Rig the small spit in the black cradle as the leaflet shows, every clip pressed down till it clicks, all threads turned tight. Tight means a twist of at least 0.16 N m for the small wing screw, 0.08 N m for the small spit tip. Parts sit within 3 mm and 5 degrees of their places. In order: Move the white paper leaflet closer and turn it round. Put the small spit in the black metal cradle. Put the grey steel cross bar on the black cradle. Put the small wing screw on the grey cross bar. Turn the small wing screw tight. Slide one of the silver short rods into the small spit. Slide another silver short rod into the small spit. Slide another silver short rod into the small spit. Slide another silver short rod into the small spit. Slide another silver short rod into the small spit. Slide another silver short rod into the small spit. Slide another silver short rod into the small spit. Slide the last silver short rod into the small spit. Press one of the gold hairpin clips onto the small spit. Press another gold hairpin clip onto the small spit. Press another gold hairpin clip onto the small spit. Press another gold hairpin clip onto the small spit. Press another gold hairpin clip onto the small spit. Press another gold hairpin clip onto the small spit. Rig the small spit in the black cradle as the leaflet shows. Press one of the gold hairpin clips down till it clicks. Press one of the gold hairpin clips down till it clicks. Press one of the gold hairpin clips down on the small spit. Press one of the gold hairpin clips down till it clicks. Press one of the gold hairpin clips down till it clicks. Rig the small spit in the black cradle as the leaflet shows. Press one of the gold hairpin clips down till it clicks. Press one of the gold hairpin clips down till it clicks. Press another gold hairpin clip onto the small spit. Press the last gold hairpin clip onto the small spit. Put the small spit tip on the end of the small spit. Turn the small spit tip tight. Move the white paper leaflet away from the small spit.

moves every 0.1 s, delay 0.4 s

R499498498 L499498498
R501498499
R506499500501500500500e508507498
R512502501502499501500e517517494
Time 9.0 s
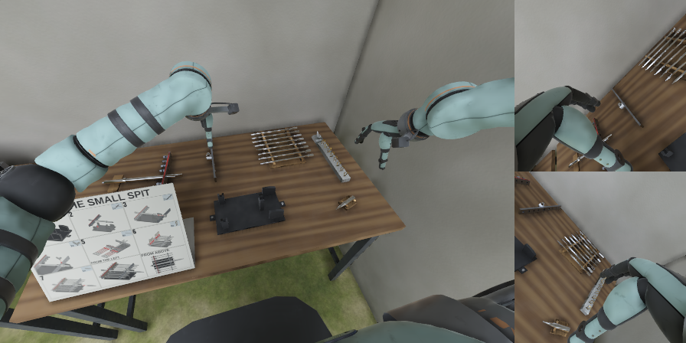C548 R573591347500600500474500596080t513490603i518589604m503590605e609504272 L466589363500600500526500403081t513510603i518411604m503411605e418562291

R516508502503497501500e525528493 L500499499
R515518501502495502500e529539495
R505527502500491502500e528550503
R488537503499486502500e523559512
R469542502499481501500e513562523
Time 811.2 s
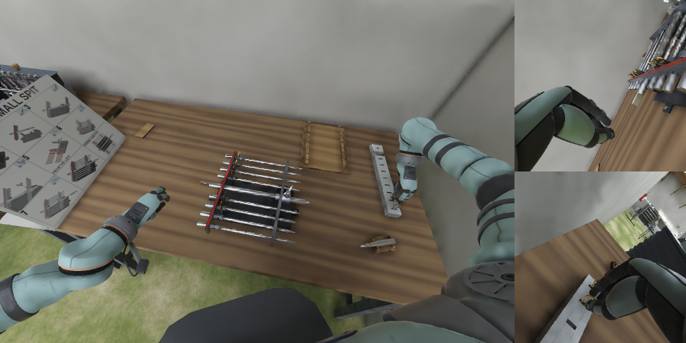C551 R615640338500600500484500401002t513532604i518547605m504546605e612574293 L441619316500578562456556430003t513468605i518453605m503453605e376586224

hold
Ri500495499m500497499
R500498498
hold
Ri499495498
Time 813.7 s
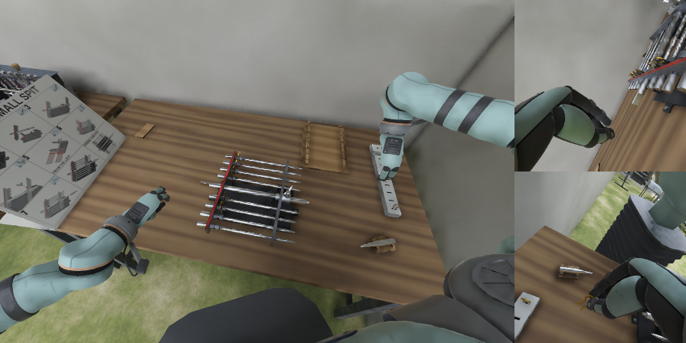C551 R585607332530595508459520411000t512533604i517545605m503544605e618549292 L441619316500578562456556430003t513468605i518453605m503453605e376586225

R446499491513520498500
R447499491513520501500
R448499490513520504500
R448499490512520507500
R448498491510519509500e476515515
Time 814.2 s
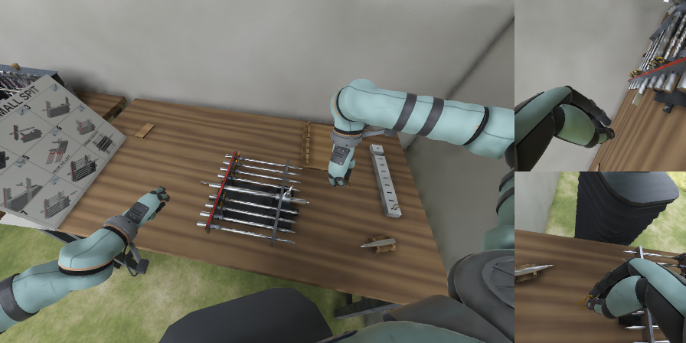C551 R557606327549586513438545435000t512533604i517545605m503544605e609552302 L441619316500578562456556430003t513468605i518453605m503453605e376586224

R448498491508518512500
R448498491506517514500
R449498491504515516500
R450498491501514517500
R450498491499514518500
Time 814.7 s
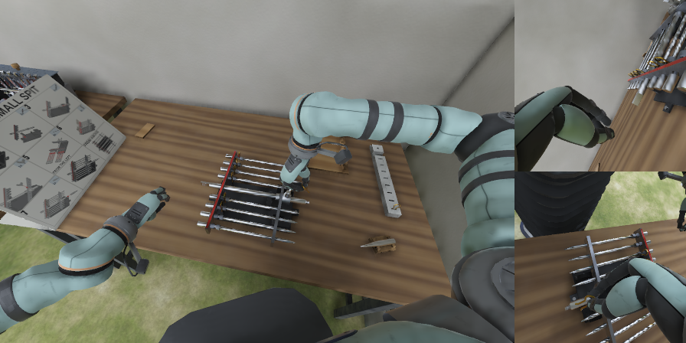C551 R528606322548587513418550474000t512533604i517545605m503544605e597557311 L441619316500578562456556430003t513468605i518453605m503453605e376586224

R451499492499513518500
R454503492499511517500e476531499
R459509492499509515500e478534495
R466516494499507512500e481532492
R474521495499505509500e485530490
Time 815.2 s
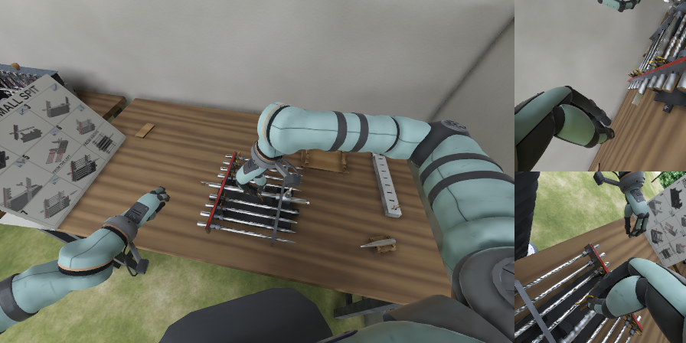C551 R500606317525597506403525502000t512533604i517545605m503544605e584566316 L441619316500578562456556430003t513468605i518453605m503453605e376585224

R483522496499503506500e490526490
R490520498e494520491
R496514499
R499507499500500501500
hold
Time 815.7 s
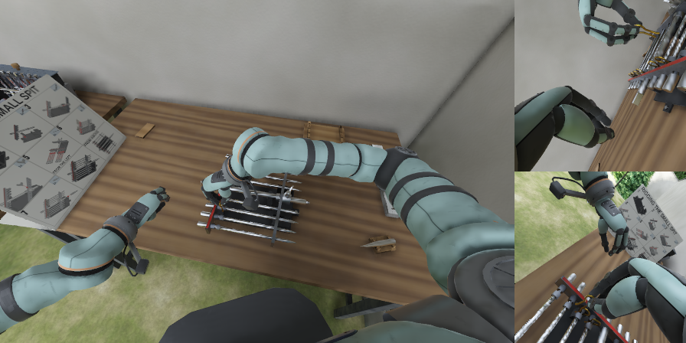C551 R479614313503600501402503518000t512533604i517545605m503544605e573582314 L441619316500578562456556430003t513468605i518453605m503453605e376586224

hold
hold
hold
hold
R501499500
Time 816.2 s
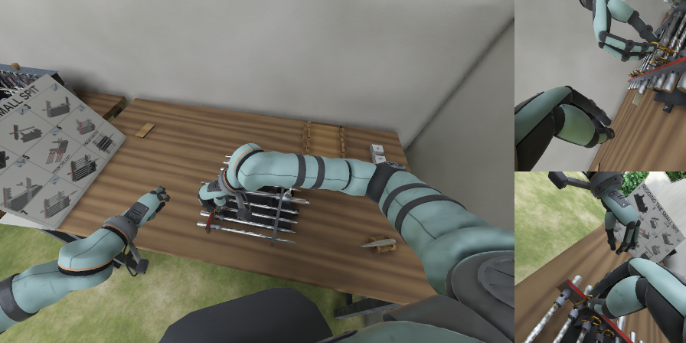C551 R475621313500600500402500519000t512533604i517545605m503544605e571588311 L441619316500578562456556430003t513468605i518453605m503453605e376585224

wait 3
R502499499501499501500
R503500500501498502500
R503501501501497504500
R503501501502496505500
R503501500502497504500
R502501500501498502500
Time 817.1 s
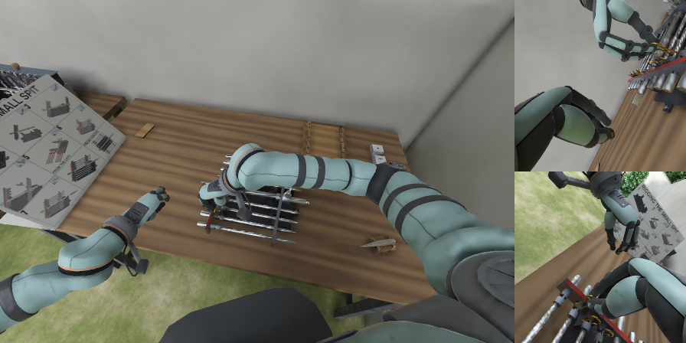C551 R476621313500600500402499518000t512533604i517545605m503544605e572588311 L441619316500578562456556430003t513468605i518453605m503453605e376585224

R501499500
hold
Rt499507498m500496498
hold
hold
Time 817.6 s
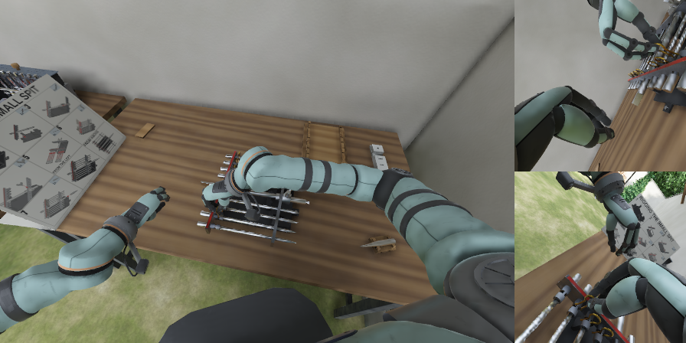C551 R476622314493600503401493512000t512533604i517545605m503544605e575590308 L441619316500578562456556430003t513468605i518453605m503453605e376585224

L503500498498500498500
L505503496496499495500
R501499499 L507506495493499491500
L509508494489499488500
L510509493488499487500
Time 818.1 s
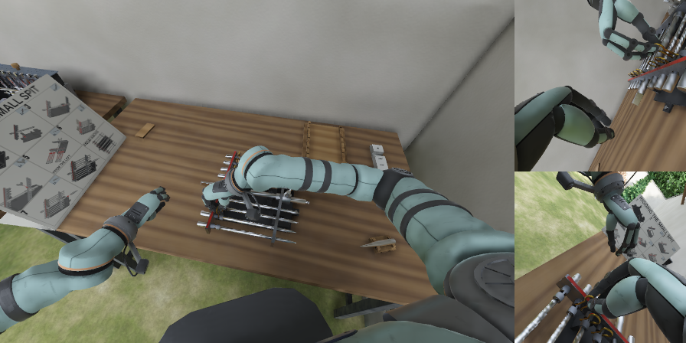C551 R476622314493600502401493512000t512533604i517545605m503544605e575590308 L441619316500578562456556430003t513468605i518453605m503453605e376585224

L511510492488499487500
L511511492487499486500
L511511492487499486500
L511511492488500487500
L510511493489500488500
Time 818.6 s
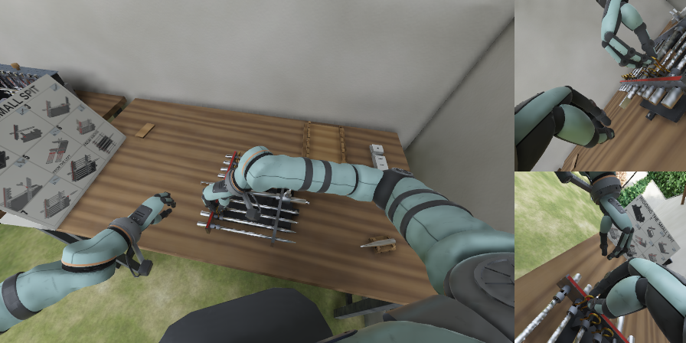C551 R477622314493600502401493512000t512533604i517545605m503544605e575590308 L446624313514586549467551420003t513468605i518453605m503453605e377586225

L511510495492499492500
L511510496496499495500
L509507496498500498500
L505504497
L503501499
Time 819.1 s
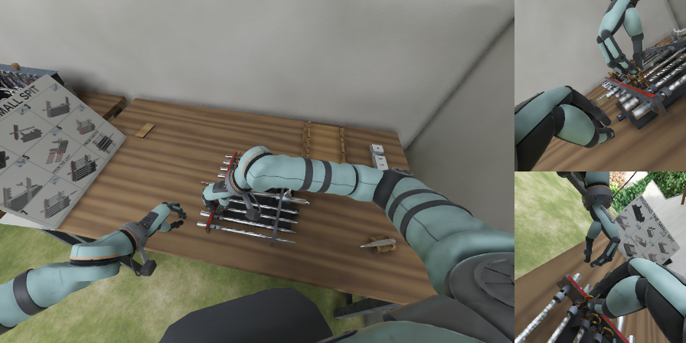C551 R477622314493600502401493512000t512533604i517545605m503544605e575590308 L452631309536589529480538410003t513468605i518453605m503453605e377587227

hold
hold
hold
hold
hold
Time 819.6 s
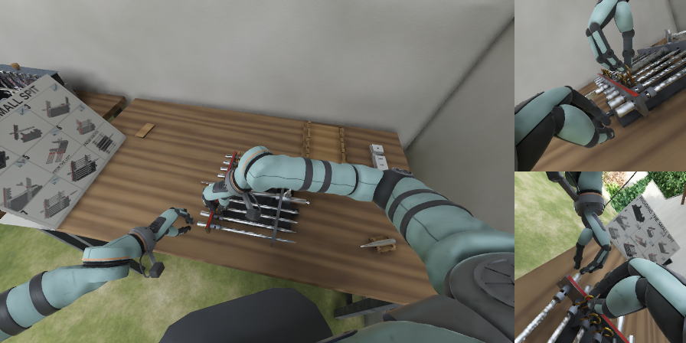C551 R477622314493600502401493512000t512533604i517545605m503544605e575590308 L456635308540588525482534408003t513468605i518453605m503453605e380591227

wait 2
L504498500
L507498500e502501506
L509498498
L510498498500501500500
L509498498
L506498498
Rt500508497i500496499 L504498498
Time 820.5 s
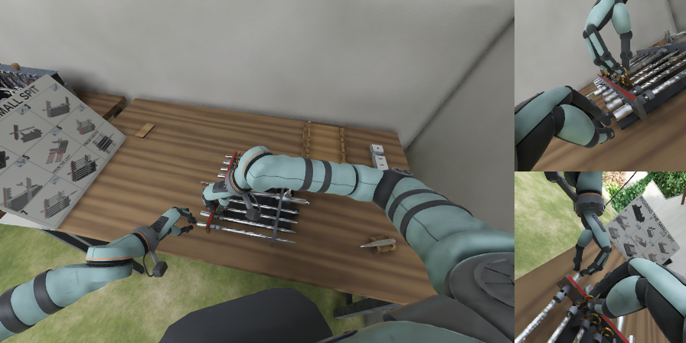C551 R477622314493600502401493512000t512533604i517545605m503544605e575590308 L458635308539588526482535408003t513468605i518453605m503453605e380591228

L503498498500500499500
L500498499i501500500
R502498499500500501500 L496498502
L494498507
L495499512
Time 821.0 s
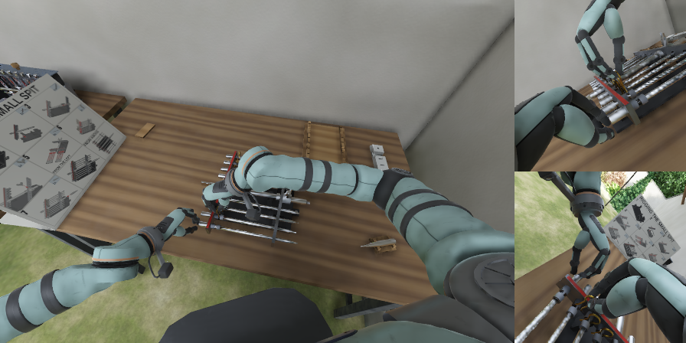C552 R477622314493600502401493512000t512533604i518545605m503544605e576590308 L461635307540588525482534408003t513468605i517453605m503453605e382593229

L500499515
L505498515
L508498509
L509498502
L508499498
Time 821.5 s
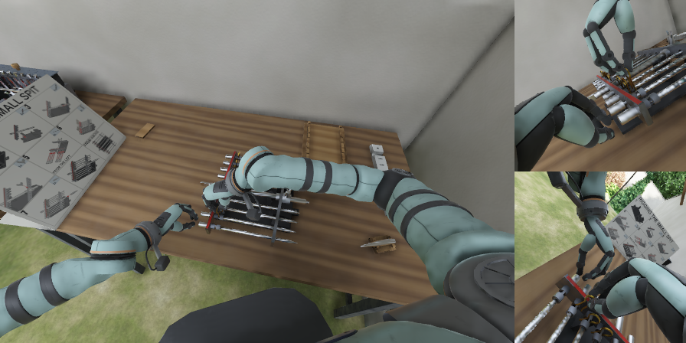C551 R477622314492600502401492512000t512533604i518545605m503544605e575590308 L458635311540588525482535408003t513469605i518453605m503453605e381591231

L506499497
hold
hold
L499498500
L496498501
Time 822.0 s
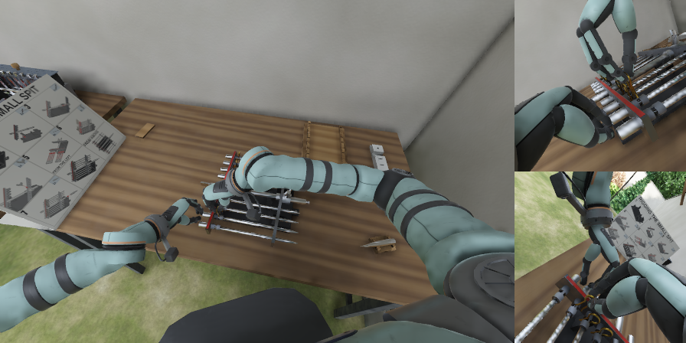C551 R477622314492600502401492512000t512533604i518545605m503544605e576590308 L462635315540588525482535408003t513469605i518453605m503453605e383593235

L495499507
L495499513
L499498515
L505498514
L508498508
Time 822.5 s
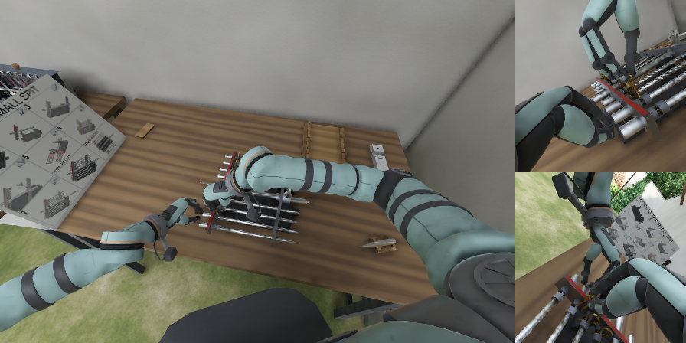C551 R477622314492600502401492512000t512533604i518545605m503544605e575590308 L461635315540588525482535408003t513469605i518453605m503453605e383592235

L509498502
L508498499
L505499498
R500499499 L503499498
hold
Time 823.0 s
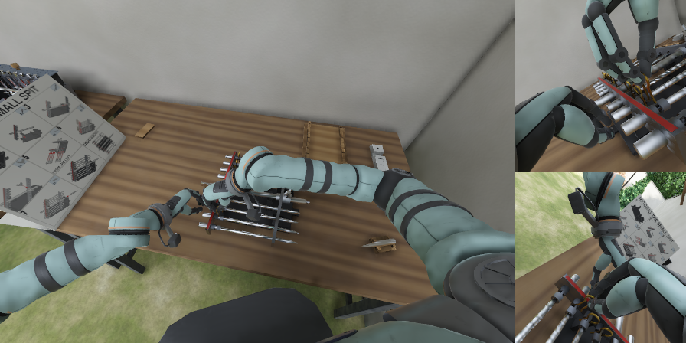C552 R477622314492600502401492512000t512533604i518545605m503544605e576590308 L462635322540588525482534408003t513469605i518453605m503453605e385592241

L499498499
L495497499
L489495496e491489497
L485492491e487486493
Rt501507498i500495498 L484489487501500501500
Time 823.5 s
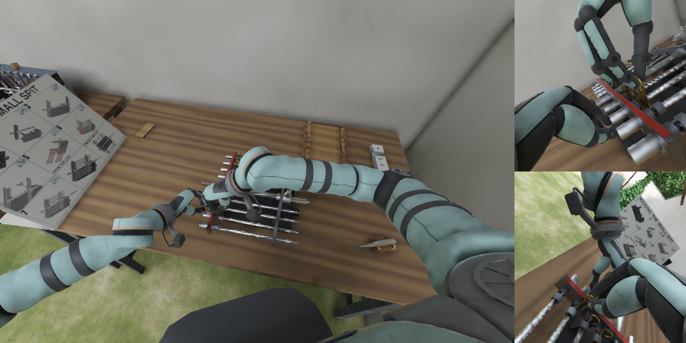C552 R477622314492600502401492512000t512533604i518545605m503544605e576590308 L463635322540588525482535408003t513469605i518453605m503453605e386593241

L485487485503500503500
L487486489506500507500
L488487494509501511500
L489488498512501513500
L489489499513501513500
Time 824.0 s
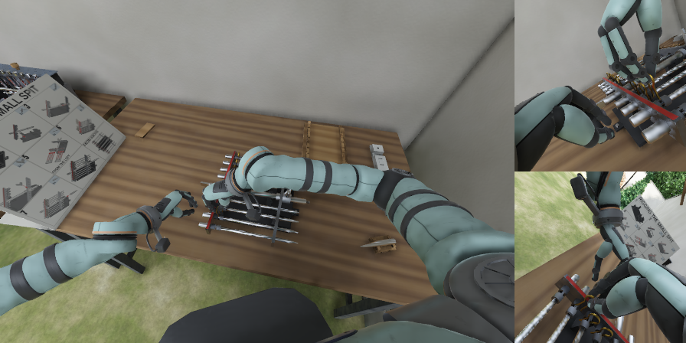C552 R477622314492600502401492512000t512533604i518545605m503544605e576590308 L456631318539588526481536408003t513469605i518453605m503453605e381588237

L489488499513501514500
L489488498513501514500
L490488498513501513500
L490489499512501513500
L492492499509500511500e498498495
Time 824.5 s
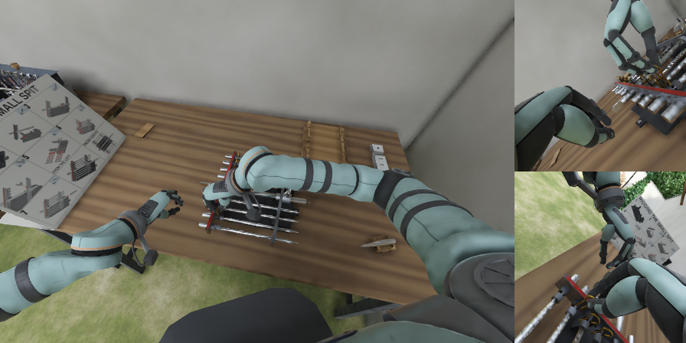C552 R476622314492600502401492512000t512533604i518545605m503544605e575590308 L448624316520588544471548417003t513469605i518453605m503453605e377586230

L495494499506500507500
L498496499503500503500
hold
hold
hold
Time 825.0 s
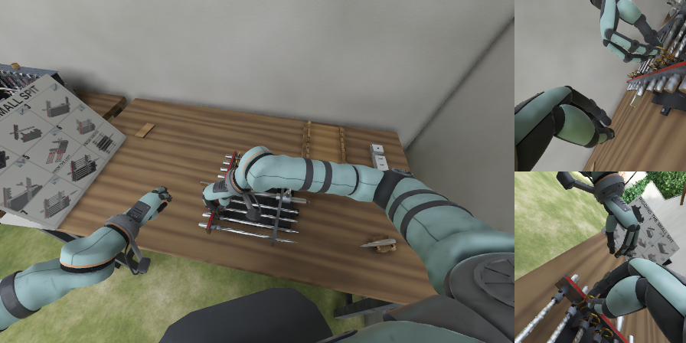C551 R476622314492600502401492512000t512533604i518545605m503544605e575590308 L442619317501579561458555428003t513469605i518453605m503453605e376586226

R502499498500499501500
R502500498499499502500
R502501498499500502500
R502503499
R501504499
R500503499
R500502499
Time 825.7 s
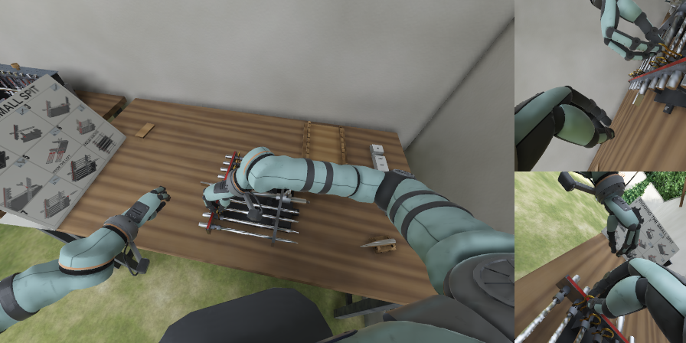C551 R477622314491600502401491511000t512533604i518545605m503544605e576591308 L442619316500578562457556429003t513469605i518453605m503453605e376585225

hold
hold
hold
R501499499
R501500499501501500500
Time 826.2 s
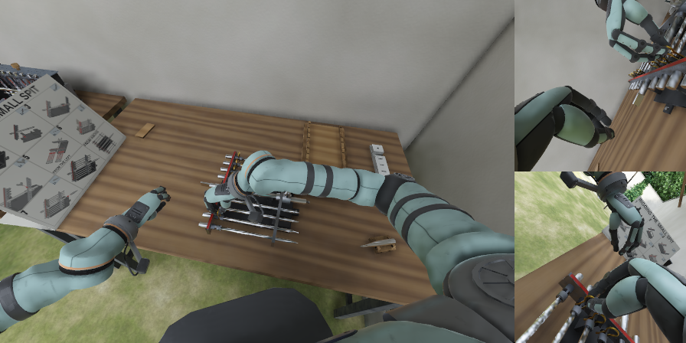C551 R477625314490600501401490512000t512533604i518545605m503544605e577592306 L442619316500578562457556429003t513469605i518453605m503453605e376585225

R501502499501502499500
R500503499501502499500
R500502499501502500500
R501501499500502500500t500506498i499497499m501498499
R501500500t500502500i500499500m500499500
Rt500499500i500501500m500501500
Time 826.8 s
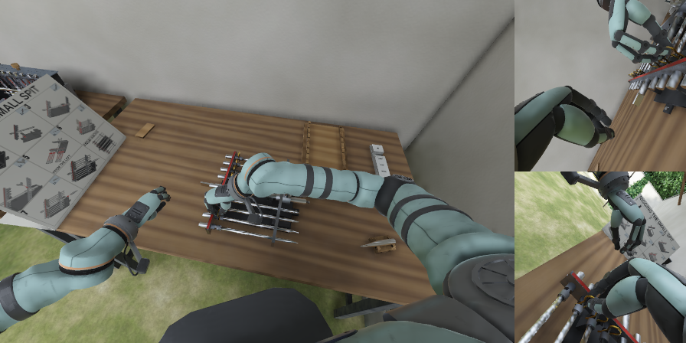C551 R477626313491600502401491513000t512533604i518545605m503544605e577593306 L442619316500578562457556429003t513469605i518453605m503453605e376585225

Rt500499500i500501500
Rt500498500i500502500m500502500
Rt500497500i500503500m500503500
Rt500494500i500506500m500507500
Ri500506500m500507500
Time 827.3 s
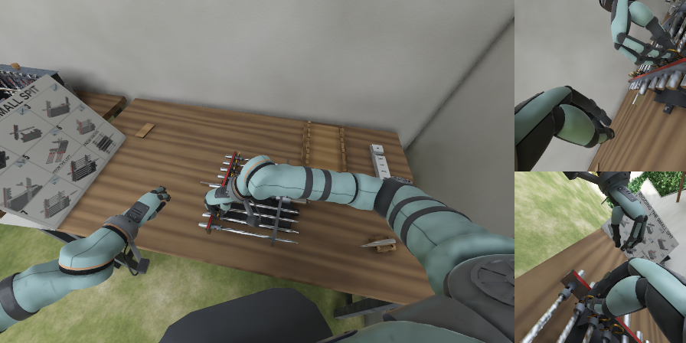C551 R477627314491600503402491515001t512532605i518546606m503545606e576594305 L442619316500578562457556429003t513469605i518453605m503453605e376585225

Ri500505500
hold
hold
hold
hold
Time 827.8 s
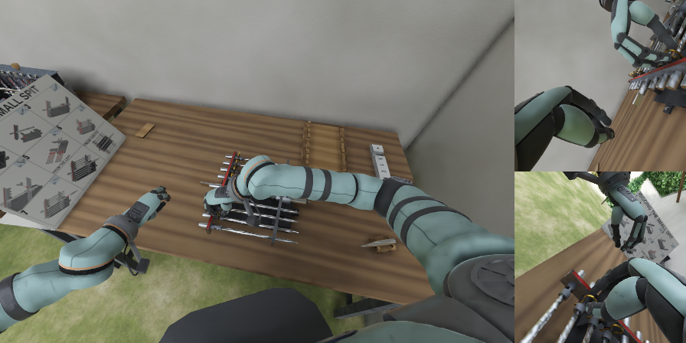C551 R477627314491600503402491515013t512526605i518552605m503552606e576594305 L442619316500578562457556429003t513469605i518453605m503453605e376585225

hold
R501496499
R501494499
R501490499
R502487498500500502500t500498500i499501500m500501500
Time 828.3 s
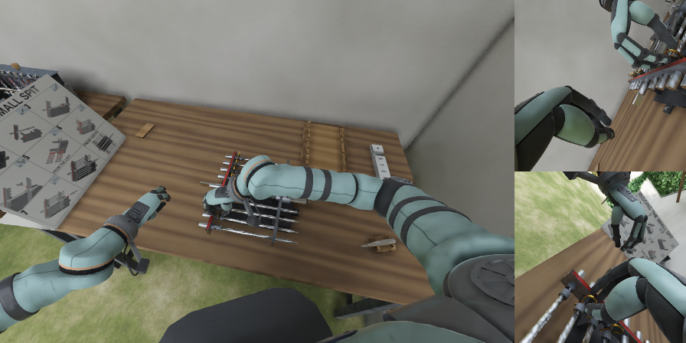C551 R477627314491600503402491515015t512526605i518553605m503553606e576594305 L442619316500578562457556429003t513469605i518453605m503453605e376585225

R505489497501500506500
R507493497501501510500i500501500
R509497497501502512500
R510501496502502512500
R507504497502501509500
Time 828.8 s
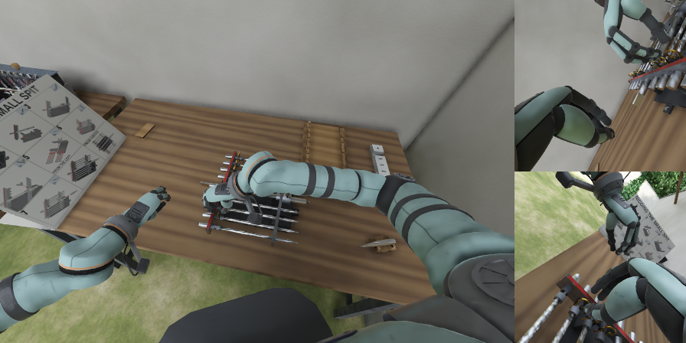C551 R477622313489599503402488515016t512525605i518554605m503554606e577592306 L442619316500578562457556429003t513469605i518453605m503453605e376585225

R504505498501500505500
R502504499500500502500
R500502499
hold
hold
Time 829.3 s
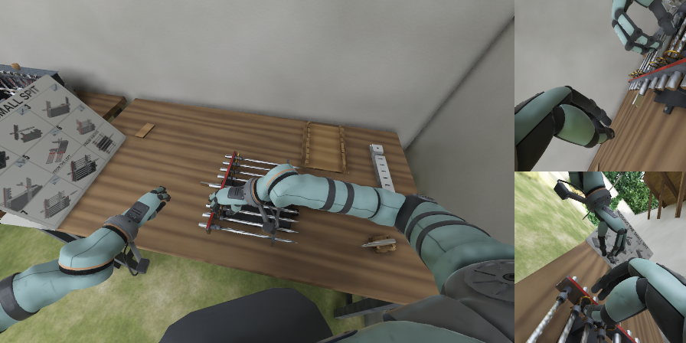C551 R480623312470595506406470517018t512524605i518554605m503554606e587598298 L442619317500578562457556429003t513469605i518453605m503453605e376585225

R501499499
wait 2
R500500500500499500500
R499502500500497500500
R500502500
R500501499
R500501499
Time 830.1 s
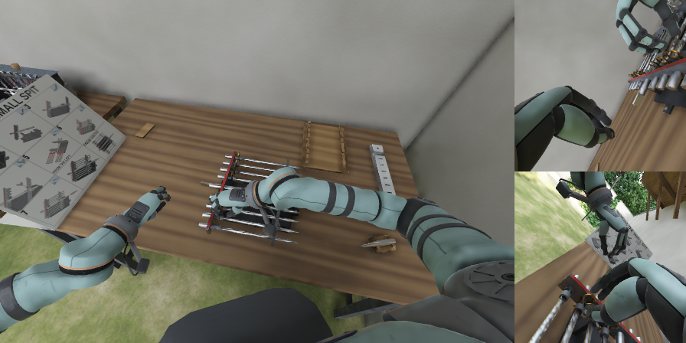C551 R481624312470595506406469517018t512524605i518554605m503554606e588599296 L442619317500578562457556429003t513469605i518453605m503453605e376585225

R501501499500501500500
R501500499500503500500
R501500498500504500500m501500500
hold
hold
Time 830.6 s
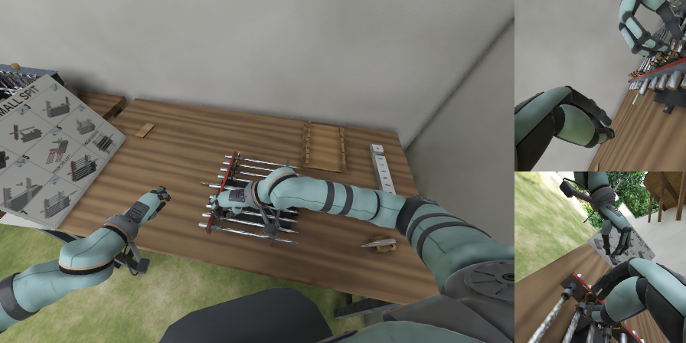C551 R480626312469595505406469515018t512524605i518554605m503554606e587598297 L442619316500578562457556429003t513469605i518453605m503453605e376585225

hold
R500500500500499500500
R500501500500498500500
R500503499500498500500
R500505499
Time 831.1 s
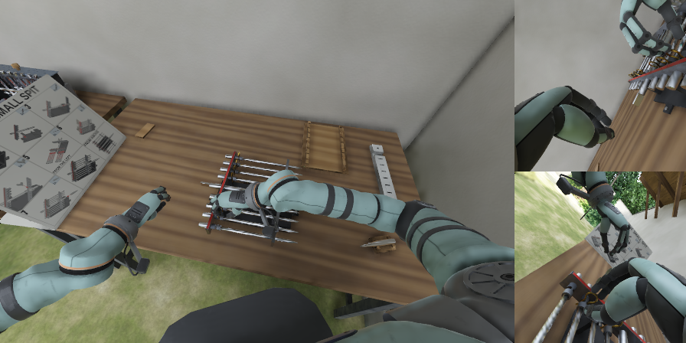C551 R480626312469595506407469519018t512524605i518555605m504555605e587600295 L442619317500578562457556429003t513469605i518453605m503453605e376586225

R501506499
R501507498m500499500
hold
R500505499i499500500
R500501499m500499501
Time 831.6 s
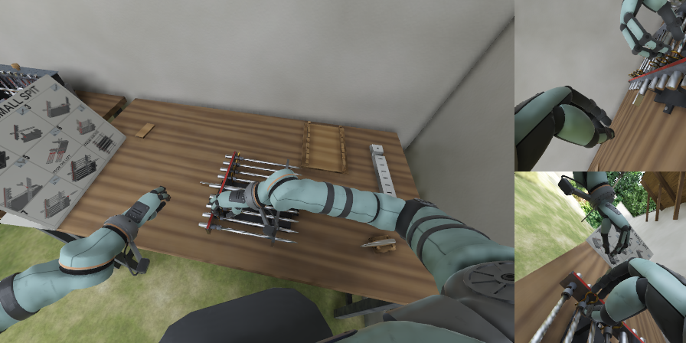C551 R480626313469595506407468516019t512524605i518555606m504556605e587600296 L442619317500578562457556429003t513469605i518453605m503453605e376586225

R500497499
R500493499
R501491499m500499501
R501493498
hold
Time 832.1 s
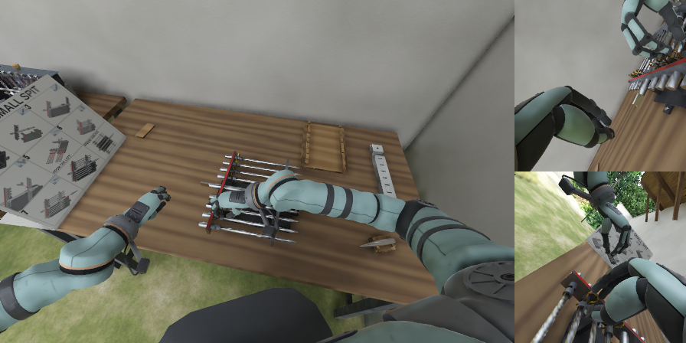C551 R480626313468595506407468516019t512524605i518555605m503555604e587600296 L442619317500578562457556429003t513469605i518453605m503453605e376586225

Ri501500500
Rm500501500
R500498500m500501499 L501500499
R501496500 L503504497498499497500
R502493499500499500500t501501500i500499500m500499500 L504508495496497494500
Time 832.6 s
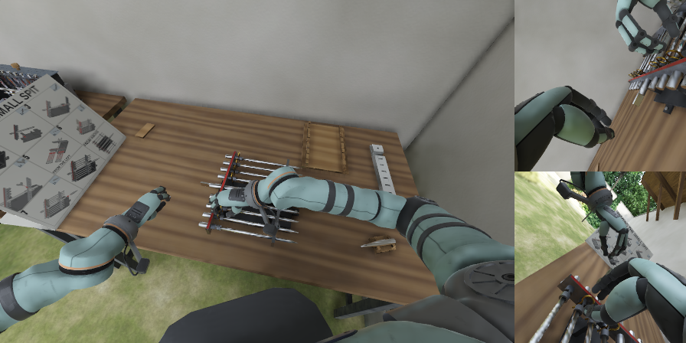C551 R480624312469595506406469516018t512524605i517555605m503554606e587599296 L442619317500578562457556429003t513469605i518453605m503453605e376585225

R508491500501497500500t501506499i499496499m500497500 L505509494495496492500
R516490501501495499500t500502500i500498500m500498500 L505509494495496493500
R527493503501491498500t501506498i500496499e524476504 L503506496497498496500
R537497505501487498500t500499500i500500501
R545501505502485497500
